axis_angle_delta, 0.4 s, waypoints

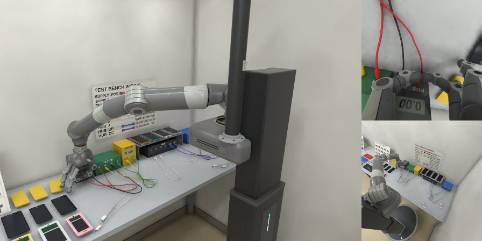R 648 435 35, 12 -1 -99, -16 99 -3, 0, tips 0 -12 159, 30 94 176, 0 8 160, -30 95 176. Base. Camera -558 854 721, 70 -64 -30, -67 -74 1

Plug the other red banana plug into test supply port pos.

position: 1.3 -0.2 0.3; rotation: 0.18 -0.98 -0.06 0.7; thumb: 0.0 0.9 -0.6; index: 0.0 -0.1 0.0; middle: 0.0 -1.5 -0.9; ring: 0.0 -0.1 0.0
base: 0.0 0.0 0.0
